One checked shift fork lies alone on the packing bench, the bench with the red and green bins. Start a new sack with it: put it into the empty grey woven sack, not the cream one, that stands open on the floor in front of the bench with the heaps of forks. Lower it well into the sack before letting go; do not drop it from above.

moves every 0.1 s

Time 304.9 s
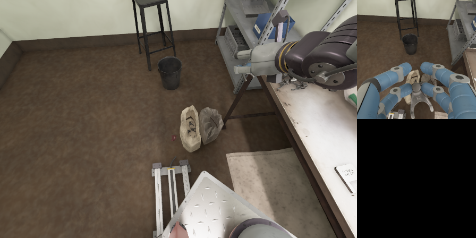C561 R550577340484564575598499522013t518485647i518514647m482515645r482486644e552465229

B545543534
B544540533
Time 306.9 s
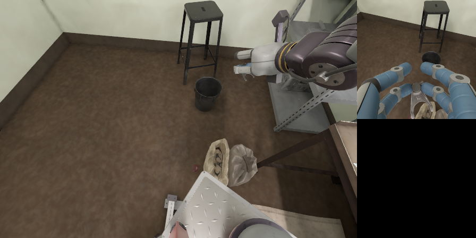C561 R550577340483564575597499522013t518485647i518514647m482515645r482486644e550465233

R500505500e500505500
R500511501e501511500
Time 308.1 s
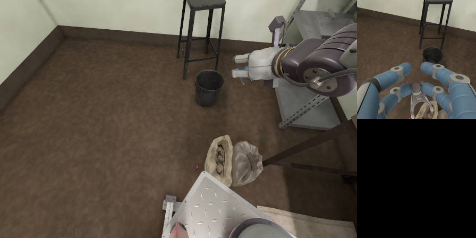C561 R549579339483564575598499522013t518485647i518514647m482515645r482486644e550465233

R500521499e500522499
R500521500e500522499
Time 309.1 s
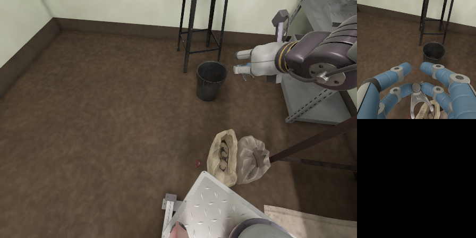C561 R550577340483564575597499522013t518485647i518514647m482515645r482486644e550464232

hold
hold
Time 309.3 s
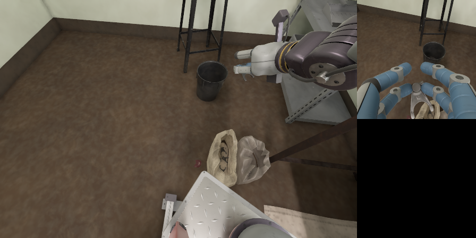C561 R550577340483564575597499522013t518485647i518514647m482515645r482486644e550465232

hold
R504507501498502501500
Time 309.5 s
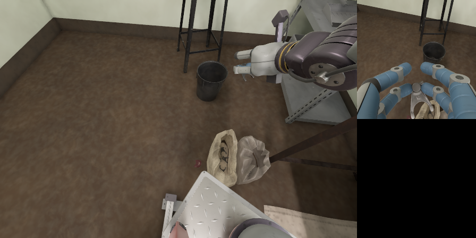C561 R550577340483564575597499522013t518485647i518514647m482515645r482486644e550465232

R509514503495504503500
R516522505492507505500
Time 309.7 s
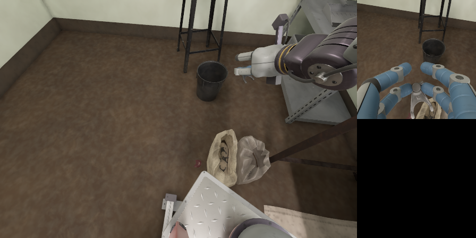C561 R552581340484567572598503519013t518485647i518514647m482515645r482486644e551465235

R520528505490510506500
R524534504488512506500
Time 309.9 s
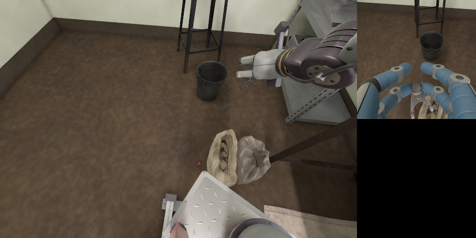C561 R557587341486572568599509511013t518485647i518514647m482515645r482486644e553466241

R526537503488513507500
R528539502488514507500
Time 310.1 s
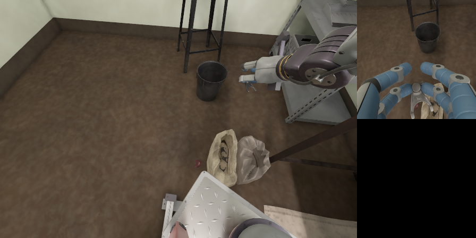C561 R561593342488576564599513503013t518485647i518514647m482515645r482486644e555468248

R528540501488514506500
R528539500488515506500
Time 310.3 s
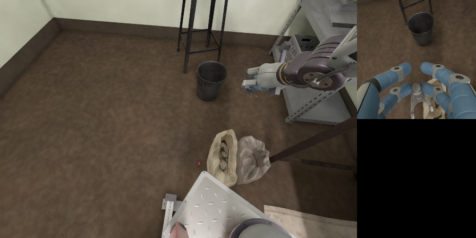C561 R568603341491581557598519489013t518485647i518514647m482515645r482486644e559471255

R529539498488515506500
R529540496488516505500
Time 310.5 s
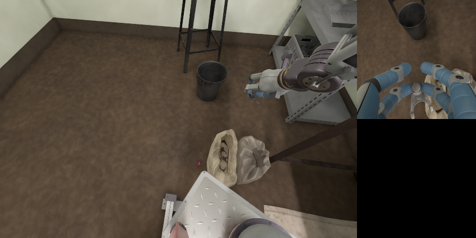C561 R573609341492585553596521480013t518485647i518514647m482515645r482486644e563475262

R529541494489516505500
R529541492489516504500
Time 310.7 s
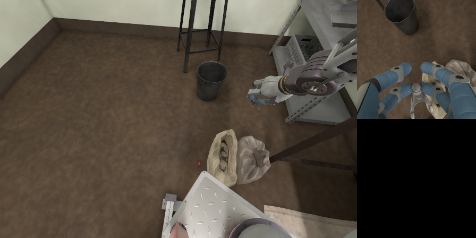C561 R579618340495588546592523468013t518485647i518514647m482515645r482486644e567479269

R529541491489516504500
R529542491490516503500
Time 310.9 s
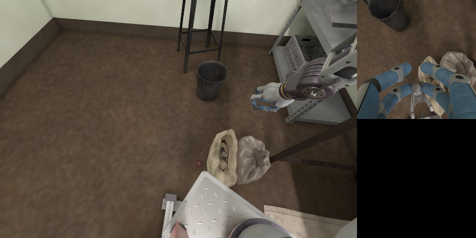C561 R586629337497592538585522453013t518485647i518514647m482515645r482486644e572484275

R529542489490517503500
R528543487490518503500
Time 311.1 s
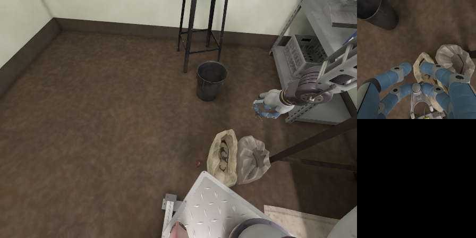C561 R592638334499595532579521442013t518485647i518514647m482515645r482486644e577489280

R528543486491518502500
R527544484491518502500
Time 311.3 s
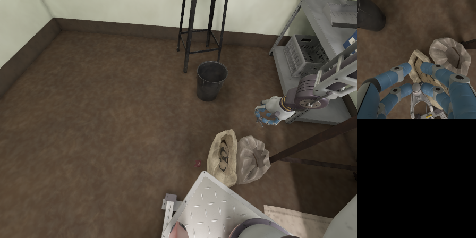C561 R598647331501597526570518431013t518485647i518514647m482515645r482486644e582496285

R527543483492518501500
R526545482492518501500
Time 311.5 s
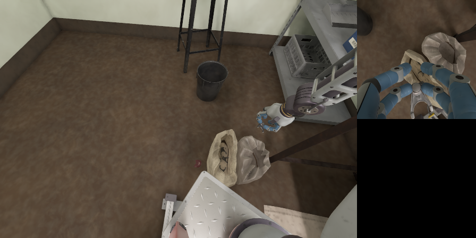C561 R603656327503598520560515422013t518485647i518514647m482515645r482486644e587502289

R525545482492518500500
R524546481493518500500
